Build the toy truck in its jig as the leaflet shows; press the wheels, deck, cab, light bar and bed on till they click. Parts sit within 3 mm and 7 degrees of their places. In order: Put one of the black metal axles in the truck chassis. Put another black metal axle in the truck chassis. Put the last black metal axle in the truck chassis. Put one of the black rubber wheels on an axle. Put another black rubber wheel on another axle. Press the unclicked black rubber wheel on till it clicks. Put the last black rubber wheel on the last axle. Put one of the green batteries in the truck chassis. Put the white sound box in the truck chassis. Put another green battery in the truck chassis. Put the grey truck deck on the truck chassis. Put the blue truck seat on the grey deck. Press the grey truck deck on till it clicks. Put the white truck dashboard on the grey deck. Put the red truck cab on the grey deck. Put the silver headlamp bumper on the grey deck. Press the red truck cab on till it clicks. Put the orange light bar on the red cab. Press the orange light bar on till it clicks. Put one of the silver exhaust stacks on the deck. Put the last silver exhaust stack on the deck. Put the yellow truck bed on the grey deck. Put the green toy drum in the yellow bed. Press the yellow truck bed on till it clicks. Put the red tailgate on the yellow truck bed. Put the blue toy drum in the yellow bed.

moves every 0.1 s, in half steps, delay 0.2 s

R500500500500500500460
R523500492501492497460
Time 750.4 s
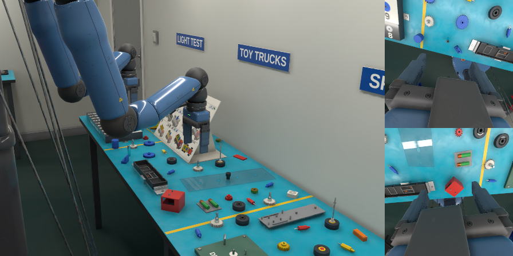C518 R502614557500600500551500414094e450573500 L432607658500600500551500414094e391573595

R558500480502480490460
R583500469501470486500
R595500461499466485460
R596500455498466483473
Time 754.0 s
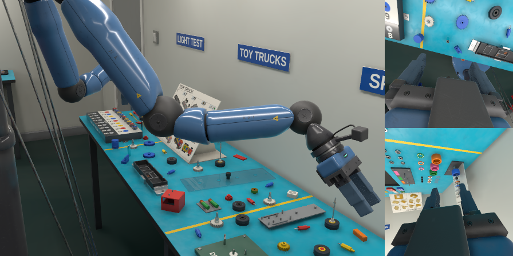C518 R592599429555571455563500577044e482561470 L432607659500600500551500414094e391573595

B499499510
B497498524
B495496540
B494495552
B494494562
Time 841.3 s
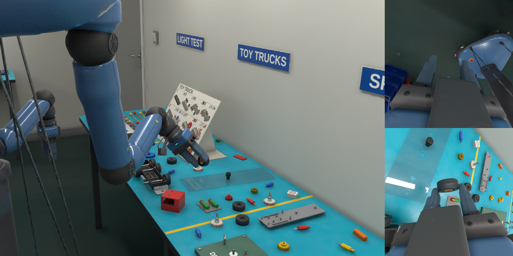C518 R506635575570572499561439450042e446608499 L361644604500600500563500422052e342607529

R402502512533514507500
R402504507533516507500
R405516501534516509500
R407530495535514511500
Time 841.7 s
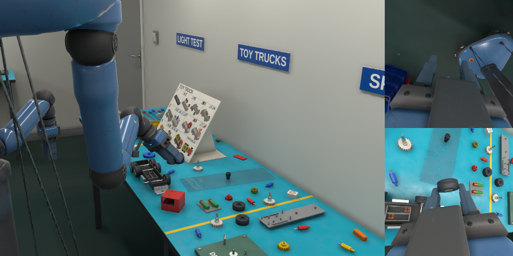C518 R481636579568573512556460427042e440610493 L361644604500600500563500422052e342607529

R409542492534514513500
R416546486531514515500
R428542484527512513500
R444534485522510511500
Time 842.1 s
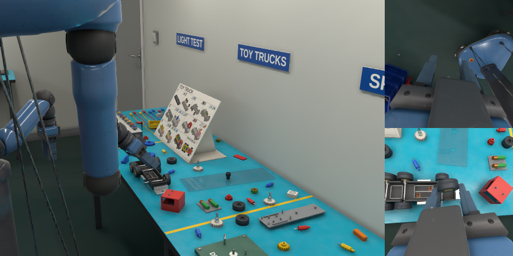C518 R463641578564573522550482415042e439611487 L361644604500600500563500422052e342607529

R470520491511506508500
R492506498
hold
R500500500
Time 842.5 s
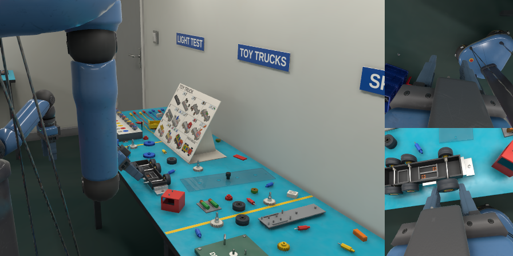C518 R450649575560574529544500410042e439611482 L361644604500600500563500422052e342607529

R500504500
R497528499502502499500
R496550500501504497500
R497550504
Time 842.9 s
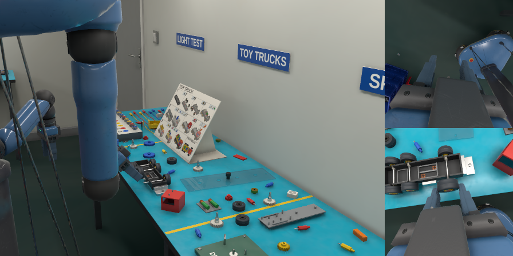C518 R450651575560574529543500410042e439611482 L361644604500600500563500422052e342607529

R503538505502502499500
R509520504
R514506504
R516500505
